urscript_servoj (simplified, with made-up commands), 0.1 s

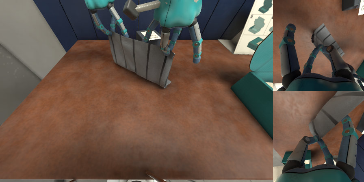R joints 105 32 -107 110 87 -65 137, 399 -90 156, 18 -14 -97, 77 -60 23, 0, tips 0 -6 124, 76 0 122, 0 5 122, -75 0 122. L joints 92 37 -97 83 -85 57 27, 537 95 155, 17 -13 -98, 78 -59 21, 0, tips 0 5 123, 76 0 122, 0 -7 123, -75 0 122. Torso joints 499. Base. Head 0 52. Camera 152 0 286, 62 0 -79, 0 -100 0
right: servoj([1.8355, 0.5507, -1.8633, 1.9266, 1.5183, -1.1375, 2.3863])
right: rq_move(255)
right: set_thumb([0.000, -0.006, 0.124])
right: set_index([0.076, 0.000, 0.122])
right: set_middle([0.000, 0.005, 0.122])
right: set_ring([-0.075, 0.000, 0.122])
left: servoj([1.6135, 0.6416, -1.6953, 1.4497, -1.4827, 0.9970, 0.4703])
left: rq_move(255)
left: set_thumb([0.000, 0.005, 0.123])
left: set_index([0.076, 0.000, 0.122])
left: set_middle([0.000, -0.007, 0.123])
left: set_ring([-0.075, 0.000, 0.122])
set_torso([0.499])
set_base([0.000, 0.000, 0.0000])
set_head([0.0010, 0.9060])

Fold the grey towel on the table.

right: servoj([1.8103, 0.5023, -1.8729, 1.9307, 1.4764, -1.1294, 2.4506])
right: set_thumb([0.000, 0.011, 0.112])
right: set_index([0.075, 0.000, 0.122])
right: set_middle([0.000, -0.015, 0.107])
left: servoj([1.5897, 0.6709, -1.7202, 1.5159, -1.5295, 0.9603, 0.5153])
left: set_thumb([0.000, -0.011, 0.112])
left: set_middle([0.000, 0.016, 0.107])
set_base([0.000, 0.000, -0.0003])
set_head([0.0010, 0.9049])
